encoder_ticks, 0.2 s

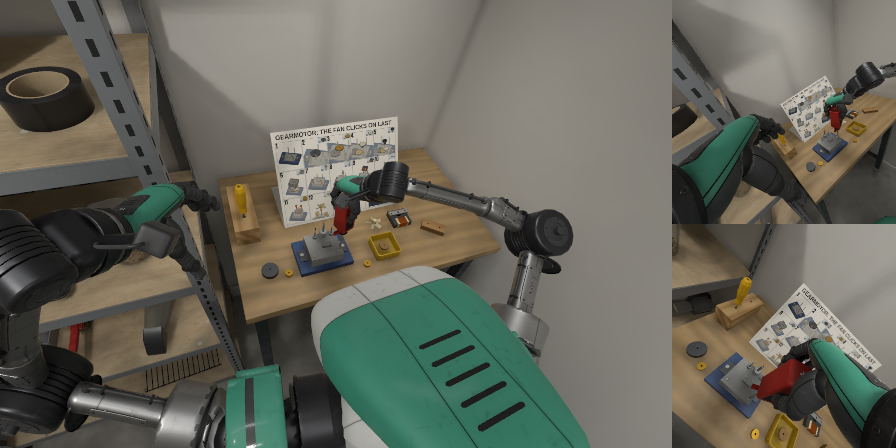R joints 125 39 -86 111 85 -78 56, 483 -29 237, 2 1 -100, 94 33 2, 36, tips 13 22 124, 22 71 126, 5 74 126, -13 73 121, -27 68 109. L joints 120 71 -28 111 114 -111 52, 278 252 458, 14 -37 -92, -96 17 -21, 90, tips 15 6 125, 21 -99 125, 4 -100 125, -12 -100 122, -28 -99 105. Torso joints 212. Base. Camera -24 163 850, 60 -21 -77, -20 -97 11
3473,2491,1065,3310,3015,1155,2684,36,13,22,124,22,71,126,5,74,126,-13,73,121,-27,68,109,3418,2852,1729,3316,3349,790,2644,90,15,6,125,21,-99,125,4,-100,125,-12,-100,122,-28,-99,105,212,0,0,2048

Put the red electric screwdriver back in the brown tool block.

3471,2498,1077,3309,3026,1163,2653,21,28,66,104,20,45,117,4,57,120,-12,68,120,-27,67,109,3417,2855,1730,3318,3351,791,2643,90,15,5,125,21,-99,125,4,-100,125,-12,-99,122,-28,-100,105,212,0,0,2048
